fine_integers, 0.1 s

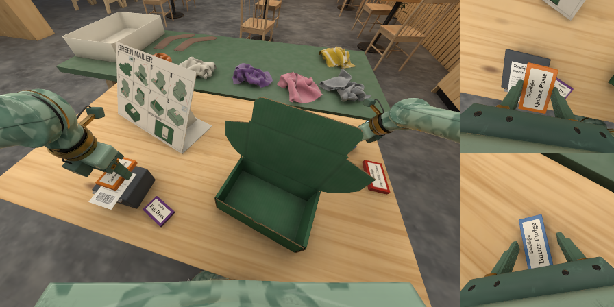R 615 -462 25, 38 24 -89, 53 -85 -1, 75. L 386 301 148, 12 1 -99, -29 -96 -4, 54. Base. Head 0 53. Camera 163 0 528, 60 0 -80, 0 -100 0
61478,-46221,2533,-28207,-7997,-6620,7547,38629,30112,14813,-30757,4521,-1889,5407,0,0,0,-6,9316

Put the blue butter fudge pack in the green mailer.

61774,-46088,1449,-28234,-7997,-6679,7878,38595,30093,14860,-30757,4521,-1899,4062,-6,-3,0,-31,9300
